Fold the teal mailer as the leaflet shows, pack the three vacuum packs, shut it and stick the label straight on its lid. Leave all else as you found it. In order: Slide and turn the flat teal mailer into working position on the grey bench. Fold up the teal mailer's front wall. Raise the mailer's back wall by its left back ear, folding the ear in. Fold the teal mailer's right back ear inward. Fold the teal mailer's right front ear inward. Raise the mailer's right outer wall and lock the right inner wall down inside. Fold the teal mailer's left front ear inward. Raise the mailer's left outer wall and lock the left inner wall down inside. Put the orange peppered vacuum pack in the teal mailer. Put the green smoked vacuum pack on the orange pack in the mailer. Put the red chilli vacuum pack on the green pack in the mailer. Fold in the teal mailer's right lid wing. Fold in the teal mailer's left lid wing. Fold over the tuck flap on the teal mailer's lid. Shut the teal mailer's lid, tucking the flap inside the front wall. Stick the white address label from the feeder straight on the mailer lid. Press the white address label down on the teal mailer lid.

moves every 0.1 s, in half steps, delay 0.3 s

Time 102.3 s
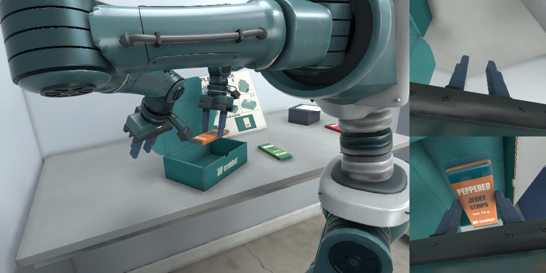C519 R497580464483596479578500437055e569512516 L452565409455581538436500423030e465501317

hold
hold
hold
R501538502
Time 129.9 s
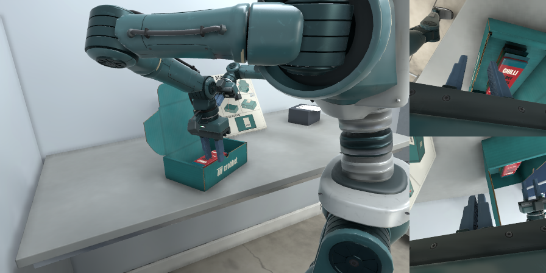C519 R501569517452560436579496438003e592536515 L499589437509599511423501563035e461502374

R512498476500500500511 Le501502502
R514498477
R512500476500500500520
R505500479 L500500500
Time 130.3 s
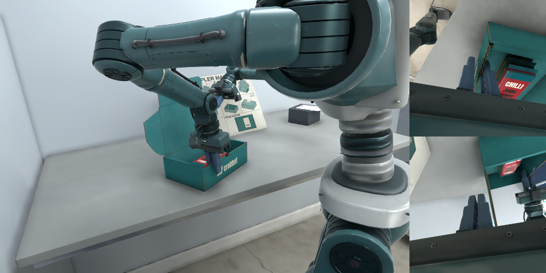C519 R501569513452560436578496437004e596537515 L499596438509599511423500563004e462504375

R500500475500498500520
R496500472
R491500471500500500519
R485500470
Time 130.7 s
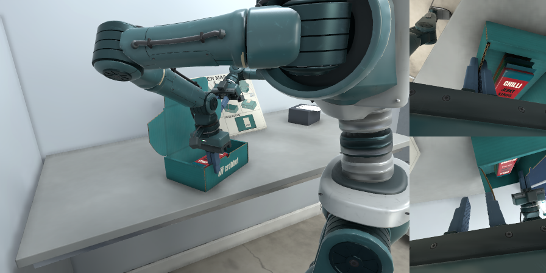C519 R503569509451560436578497437032e600537514 L499596437509599511423500563003e462504375

R479500466500500500509
R474500461
R472500462
R473502467 L501500502500504502500
